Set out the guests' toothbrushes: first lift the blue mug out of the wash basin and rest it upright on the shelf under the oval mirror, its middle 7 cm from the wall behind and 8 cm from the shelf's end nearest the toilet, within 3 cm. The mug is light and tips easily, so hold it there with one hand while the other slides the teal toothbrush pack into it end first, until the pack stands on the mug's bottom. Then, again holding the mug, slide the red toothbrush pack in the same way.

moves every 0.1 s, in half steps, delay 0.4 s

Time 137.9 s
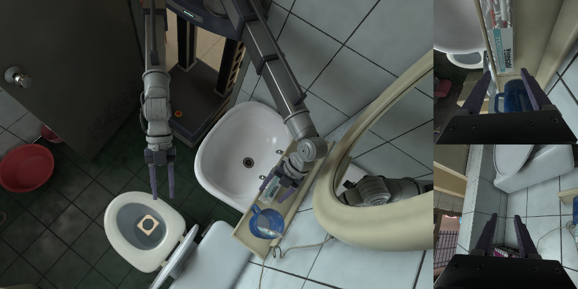C567 R481680276509555417599501511035e472646353 L568704284481592467583497444063e571646330

L500506500520498486500
L499504502520498486500
L499502502516500490500
R499496502500500500500 L499498502511500493500
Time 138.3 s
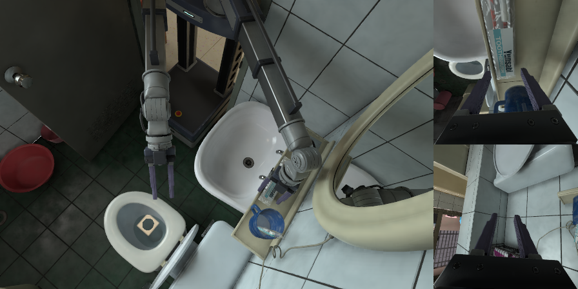C567 R481680276509555417599500511035e472646354 L567707284490597480582497443063e567646323

hold
L497496503501500498500
hold
L499496502
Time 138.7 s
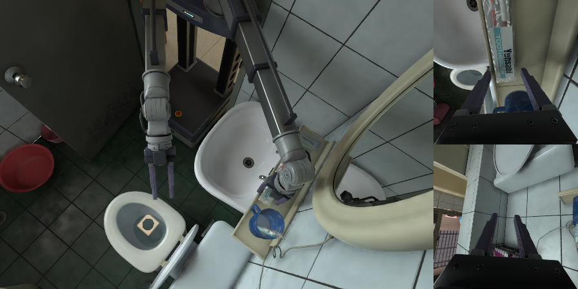C567 R481680276509555417599500511035e472646354 L567709284498600492582497443063e562646314

hold
hold
hold
L502496501
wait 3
L499496502500500500467
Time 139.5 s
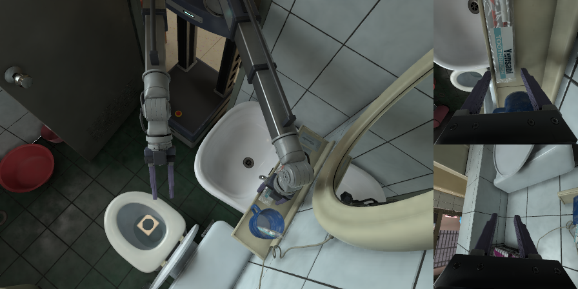C567 R481680276509554417599501511035e472646354 L567709284500600494582497443063e561646313

hold
hold
hold
hold
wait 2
